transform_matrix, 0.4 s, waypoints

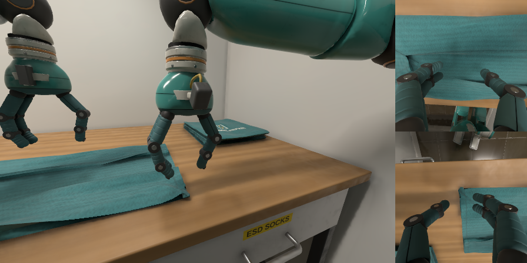R 416 22 64, -1 3 -100, -35 94 3, 43, tips 0 -31 145, 12 30 147, -12 30 147. L 477 306 94, -2 3 -100, 33 -94 -3, 71, tips 0 46 146, 12 -42 147, -12 -43 147. Base. Head 0 15. Camera 192 0 182, 97 0 -26, 0 -100 0
right matrix: -0.938 -0.347 -0.009 0.416 -0.347 0.937 0.033 0.022 -0.003 0.034 -0.999 0.064; gripper: 0.043; thumb: 0.000 -0.031 0.145; index: 0.012 0.030 0.147; middle: -0.012 0.030 0.147
left matrix: 0.942 0.335 -0.020 0.477 0.335 -0.942 0.025 0.306 -0.010 -0.030 -0.999 0.094; gripper: 0.071; thumb: 0.000 0.046 0.146; index: 0.012 -0.042 0.147; middle: -0.012 -0.043 0.147
base: 0.000 0.000 0.000
head: -0.001 0.263

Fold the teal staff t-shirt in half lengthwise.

right matrix: -0.938 -0.347 -0.009 0.421 -0.347 0.937 0.034 0.031 -0.003 0.035 -0.999 0.059; index: 0.012 0.029 0.147; middle: -0.012 0.029 0.147
left matrix: 0.937 0.349 -0.009 0.533 0.349 -0.937 0.009 0.243 -0.006 -0.012 -1.000 0.083; gripper: 0.059; thumb: 0.000 0.039 0.146; index: 0.012 -0.036 0.147; middle: -0.012 -0.036 0.147
